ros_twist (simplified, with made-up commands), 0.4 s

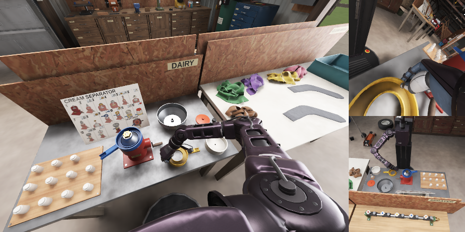R 351 -62 34, 0 0 -100, -26 97 0, 0, tips 13 35 104, 20 44 105, 5 43 105, -9 34 52, -17 33 47. Base. Head -18 50. Camera 124 -26 683, 61 -20 -77, -31 -95 0

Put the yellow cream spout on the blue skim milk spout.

twist: {linear: {x: -0.008, y: 0.028, z: 0.165}, angular: {x: -0.01, y: 0.01, z: -0.42}}
gripper: {position: 0.000}
thumb: {thumb_x: 0.000, thumb_y: 0.000, thumb_z: 0.000}
index: {index_x: 0.000, index_y: 0.000, index_z: 0.000}
middle: {middle_x: 0.000, middle_y: 0.000, middle_z: 0.000}
ring: {ring_x: 0.000, ring_y: -0.001, ring_z: -0.005}
little: {little_x: -0.002, little_y: 0.000, little_z: -0.005}
cmd_vel: {linear: {x: 0.000, y: 0.000}, angular: {z: 0.000}}
head: {pan: 0.00, tilt: 0.00}
